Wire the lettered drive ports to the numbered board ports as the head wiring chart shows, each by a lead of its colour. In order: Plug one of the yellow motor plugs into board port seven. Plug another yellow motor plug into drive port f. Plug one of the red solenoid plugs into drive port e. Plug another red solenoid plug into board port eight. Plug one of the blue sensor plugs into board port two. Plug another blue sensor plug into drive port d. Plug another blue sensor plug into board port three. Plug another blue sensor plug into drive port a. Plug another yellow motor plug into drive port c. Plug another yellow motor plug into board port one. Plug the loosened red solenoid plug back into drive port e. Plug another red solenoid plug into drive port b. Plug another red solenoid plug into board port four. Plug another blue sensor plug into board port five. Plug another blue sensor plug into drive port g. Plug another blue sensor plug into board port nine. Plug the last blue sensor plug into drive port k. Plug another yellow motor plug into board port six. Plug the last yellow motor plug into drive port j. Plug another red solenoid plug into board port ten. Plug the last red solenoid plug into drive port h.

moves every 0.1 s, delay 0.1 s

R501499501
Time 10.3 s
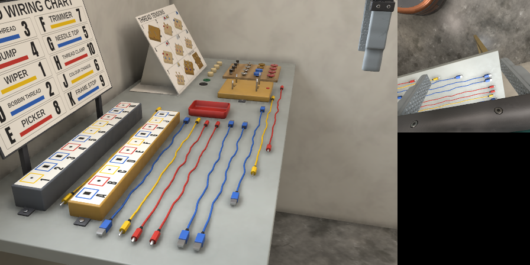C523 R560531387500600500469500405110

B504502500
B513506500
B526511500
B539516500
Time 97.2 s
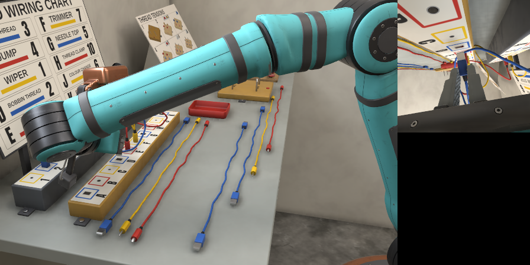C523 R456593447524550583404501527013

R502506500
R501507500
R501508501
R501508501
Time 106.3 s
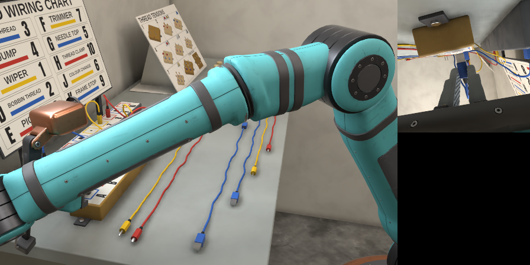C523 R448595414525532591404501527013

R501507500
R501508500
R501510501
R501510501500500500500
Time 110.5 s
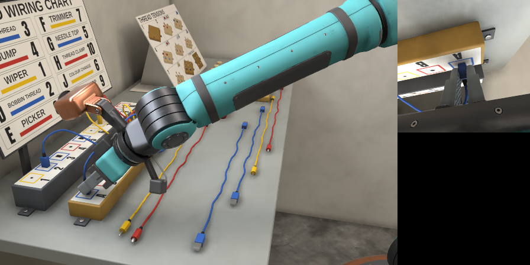C523 R446599413430569519474500403011

R501482501
R501482501
R500481501
R500475503
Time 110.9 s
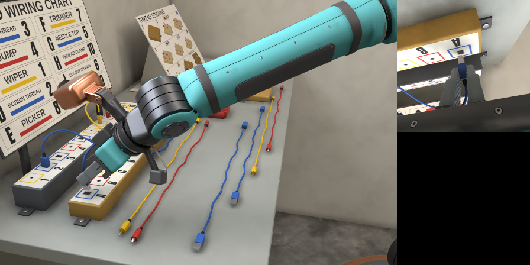C523 R446593413430568519474500403011

R498467509
R496459517
R490454530500502500500
R485454541500503500500
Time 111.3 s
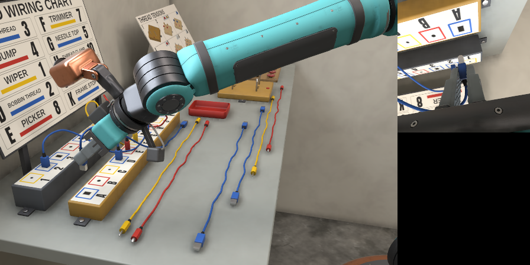C523 R445581418430569519474500404011

R476467552500503500500
R468484557500503500500
R463508552501501500500
R462526542501499500500
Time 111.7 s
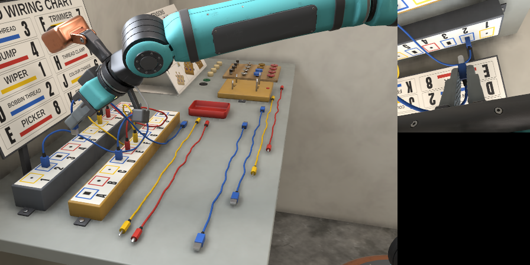C523 R437574434431569521471500404011

R467535529501497501500
R474537519500497501500
R483530511
R489524506
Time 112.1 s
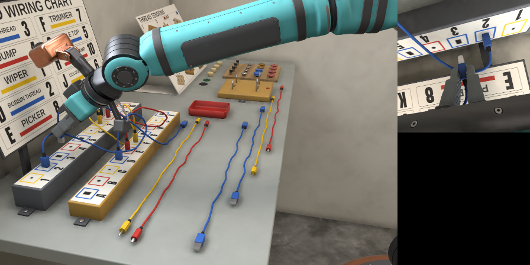C523 R425587444430569519474500403011

R495513503
hold
hold
R501499500
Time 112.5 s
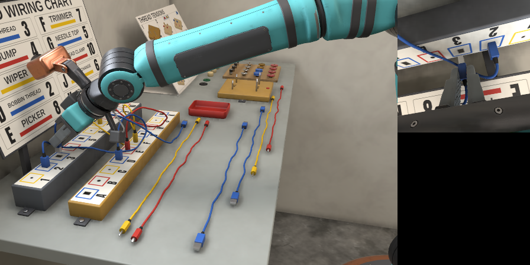C523 R424590444430569519474500403011

hold
hold
hold
hold
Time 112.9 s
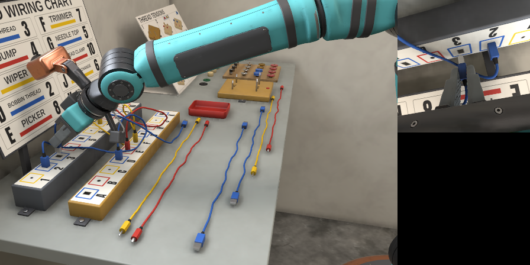C523 R424590444430569519474500403011

hold
hold
hold
hold
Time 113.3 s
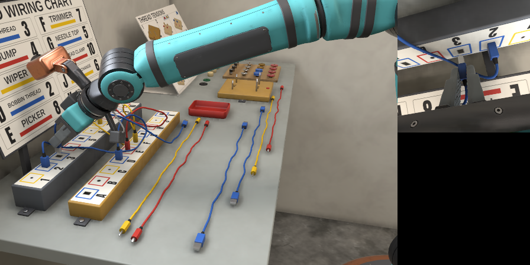C523 R424590444430569519474500403011

hold
hold
hold
hold
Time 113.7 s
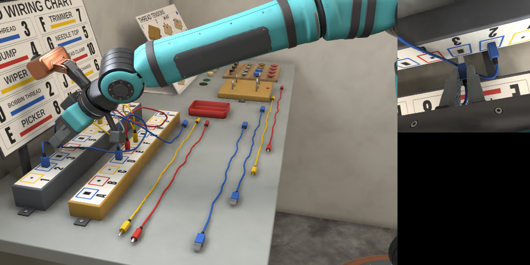C523 R424590444430569519474500403011

hold
hold
hold
hold
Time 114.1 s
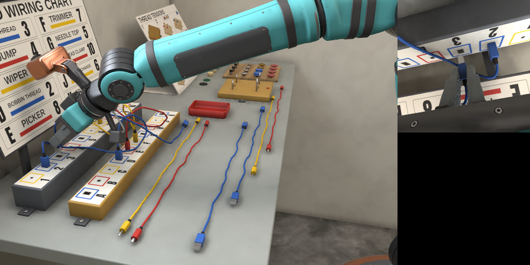C523 R424590444430569519474500403011

hold
hold
hold
hold
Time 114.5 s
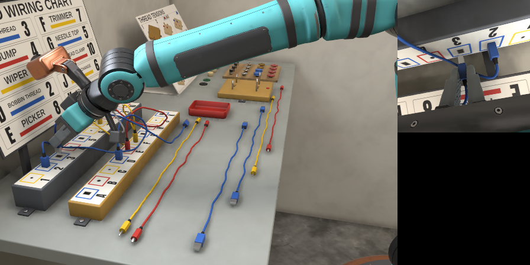C523 R424590444430569519474500403011

hold
hold
hold
hold
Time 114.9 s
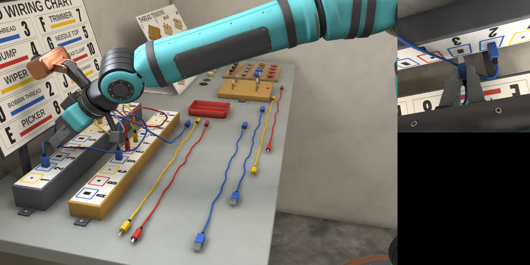C523 R424590444430569519474500403011

hold
R501501501
R500504500
R500506500
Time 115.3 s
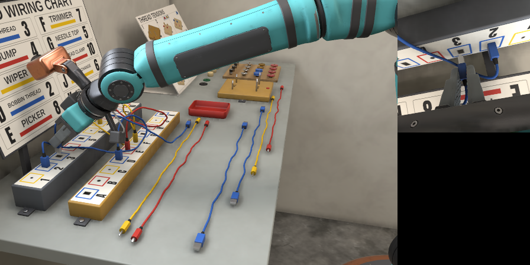C523 R424591444430569519474500403011

R501506500
R501506501
R502507501
R501508501
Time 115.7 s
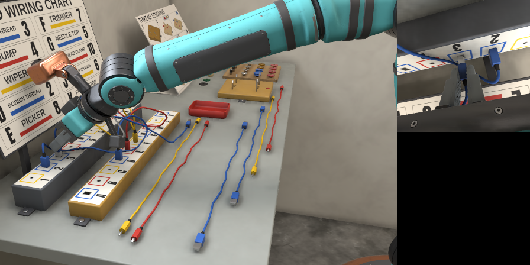C523 R423593444430569519474500403011

R501510501
R501511501
R501511501
hold
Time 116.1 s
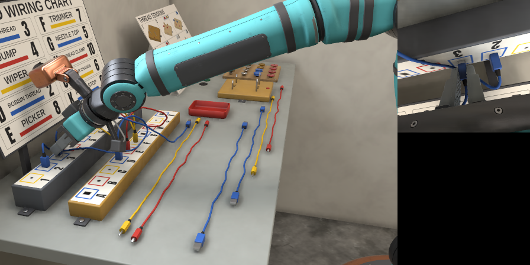C523 R424595444429568519474500403011

hold
R501501501
R501498501
R501497501
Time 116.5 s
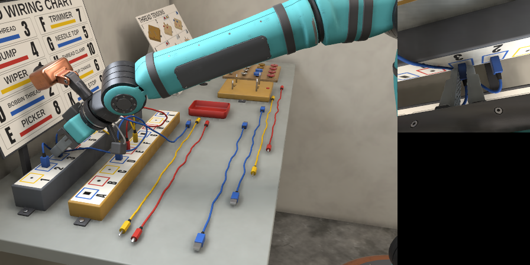C523 R423596444429568519474500403011

hold
hold
R501497501500500500517
hold
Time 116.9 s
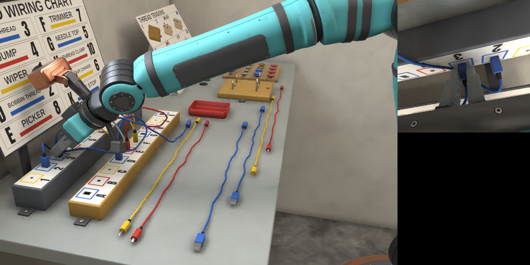C523 R423596444430569519474500403012

hold
hold
R502497500
R507490499
R514481498500500500493
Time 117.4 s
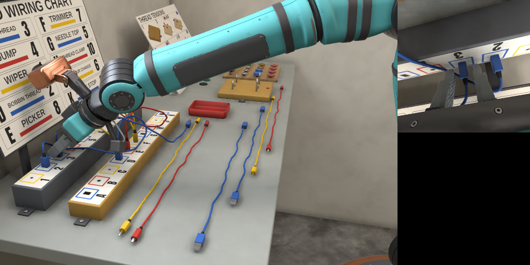C523 R423595444430569519474500403028

R524468497500498499500
R533459498500496496500
R543451504499490491500
R550449510498484486500
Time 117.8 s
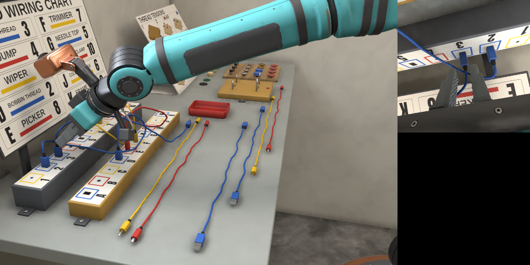C523 R431585443431571517477501403021

R554454519498477480500
R554461526499471476500
R552474532500467474500
R549483536502465473500
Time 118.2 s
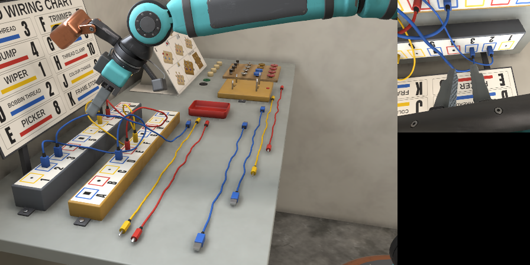C523 R447572448444583503498502400021

R545494540505464473500
R542501543508464474500
R541508545511464475500
R539512546514464476500
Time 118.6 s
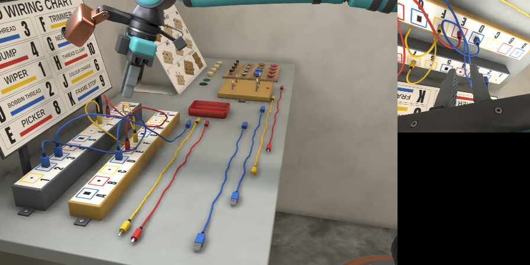C523 R464569462477597490544501410021

R538516548517464478500
R537520549519465480500
R536525551520465482500
R536528551522464485500
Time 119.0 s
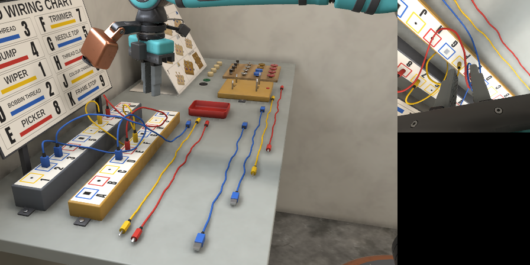C523 R477575478502600505577501436021

R534532552523464487500
R533535552524465490500
R529537550523469493500
R525536545521473495500
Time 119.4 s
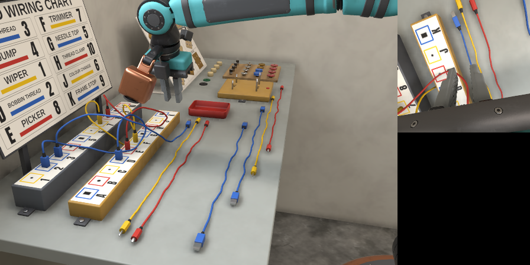C523 R487584493509595529595501468021

R518532536515480497500
R511527526510486499500
R505518516
R503509508503497500500
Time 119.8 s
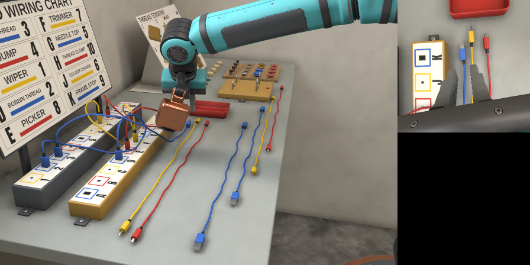C523 R494595506503588548600500494021

hold
hold
hold
hold
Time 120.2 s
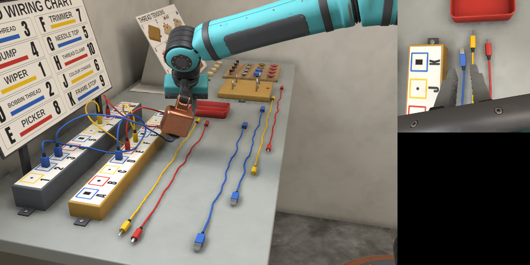C523 R494598508502586550600500496021

hold
R500499499
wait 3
R501505504
R500510509
R500517514
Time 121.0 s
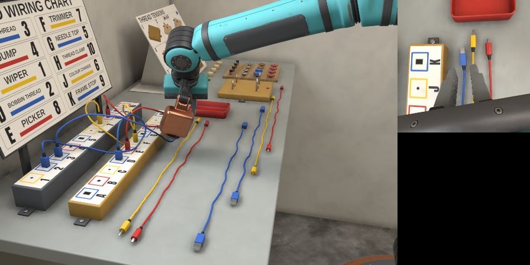C523 R494599508502586550600500496021

R500521515
R500522512
R500520509
R500516505
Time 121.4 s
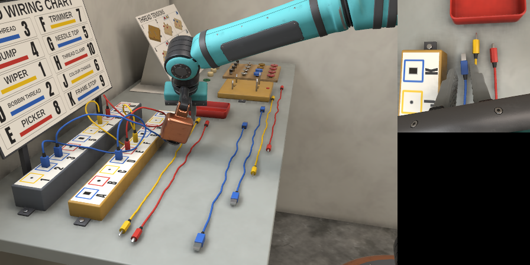C523 R494606513502587550600500496021

R501512503
R501507501
hold
R501503500500499500480
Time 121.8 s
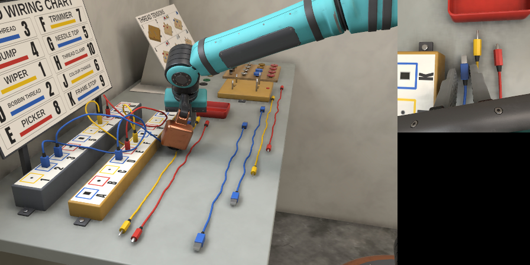C523 R494609514502586550600500496020

hold
R500502500
hold
hold
